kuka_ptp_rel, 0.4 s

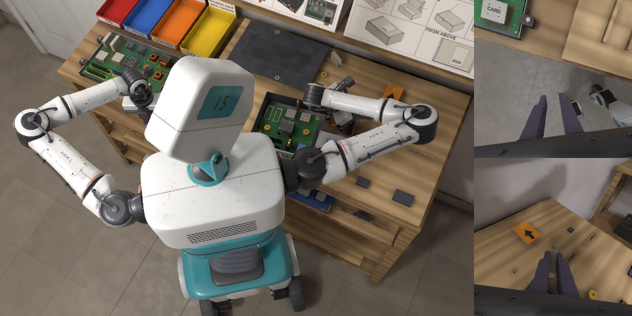R joints 96 83 -113 135 -130 115 140, 300 -514 108, 0 -73 -68, -100 0 -1, 13. L joints 112 40 -114 111 -77 75 51, 421 169 107, -1 0 -100, -25 -97 0, 26. Torso joints 379. Base. Camera -433 -78 1448, 45 1 -89, -18 -98 -10

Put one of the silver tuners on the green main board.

R: PTP_REL {A1 1.08, A2 -17.60, A3 -1.94, A4 4.55, A5 5.51, A6 0.57, A7 8.66}
R: GRIP(0.0)
L: PTP_REL {A1 0.29, A2 0.05, A3 0.15, A4 0.08, A5 0.26, A6 0.25, A7 0.00}
SET_torso({t1 -2.3})
